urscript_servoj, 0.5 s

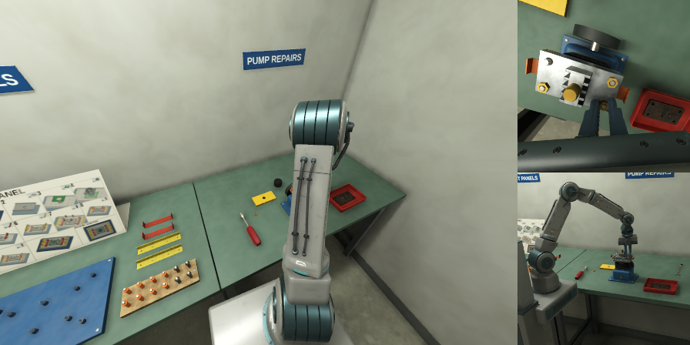R joints 22 29 -23 101 14 54 101, 449 -322 173, 0 1 -100, 47 -88 -1, 12. Torso joints 557. Base. Head -20 41. Camera 3 121 727, 71 -26 -66, -35 -94 0
servoj([0.3832, 0.4988, -0.4075, 1.7576, 0.2396, 0.9409, 1.7591])
rq_move(227)
set_torso([0.557])
set_base([0.000, 0.000, 0.0000])
set_head([-0.3535, 0.7146])

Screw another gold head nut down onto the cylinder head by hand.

servoj([0.3013, 0.5173, -0.5149, 1.7592, 0.2961, 0.9459, 2.1511])
rq_move(192)
set_base([0.000, 0.000, -0.0003])
